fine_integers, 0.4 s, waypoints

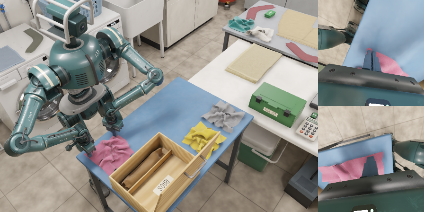R 245 -213 816, 0 1 -100, -100 3 0, 0. L 245 -23 814, 0 -1 -100, 96 28 -1, 2. Base. Camera 1142 -591 2084, -48 51 -72, 75 66 -4
24511,-21313,81639,-21883,22517,123,0,24524,-2343,81368,18825,25094,-184,164,0,0,0

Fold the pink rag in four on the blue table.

24549,-21285,82290,-21868,22498,-7,2027,24636,-2243,81076,18792,25109,-113,304,-3,-12,0
